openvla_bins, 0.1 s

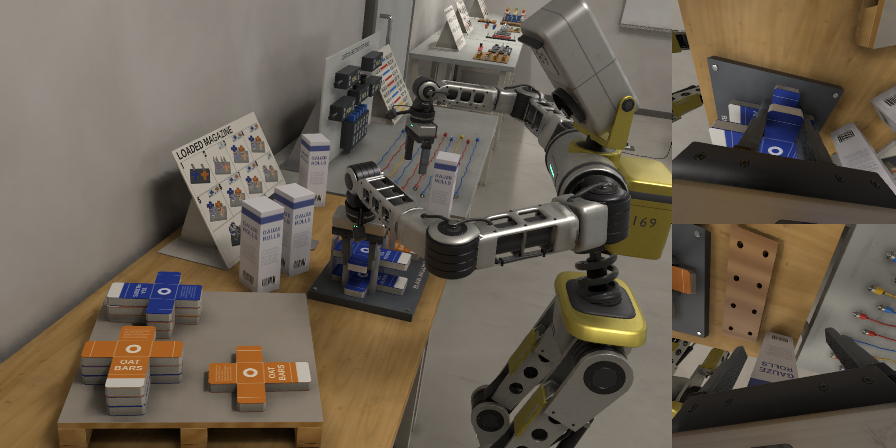R 223 -173 1929, -9 91 40, -23 -41 88, 110. L 49 80 1485, -2 82 57, -95 -19 23, 45. Base. Camera 771, 9 -91 -40

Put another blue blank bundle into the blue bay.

128 128 128 128 128 128 254 127 137 132 128 128 128 73 128 128 128
